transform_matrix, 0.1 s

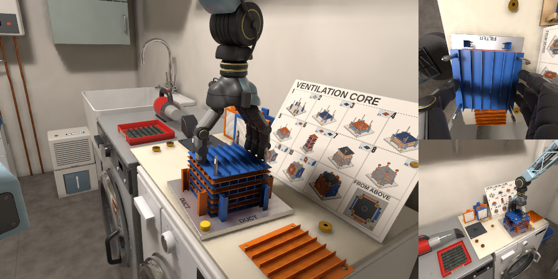R 584 -169 145, 1 -1 -100, 91 -42 1, 122, tips 0 -73 176, 30 72 178, 0 72 179, -30 71 178. Base. Camera 92 -519 402, 71 60 -36, 65 -76 3
matrix: 0.420 0.907 0.008 0.584 0.907 -0.420 -0.007 -0.169 -0.003 0.010 -1.000 0.145; gripper: 0.122; thumb: 0.000 -0.073 0.176; index: 0.030 0.072 0.178; middle: 0.000 0.072 0.179; ring: -0.030 0.071 0.178
base: 0.000 0.000 0.000

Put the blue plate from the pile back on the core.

matrix: 0.420 0.908 0.009 0.583 0.908 -0.420 -0.008 -0.169 -0.003 0.012 -1.000 0.147; gripper: 0.125; thumb: 0.000 -0.075 0.176; middle: 0.000 0.073 0.179; ring: -0.030 0.072 0.178
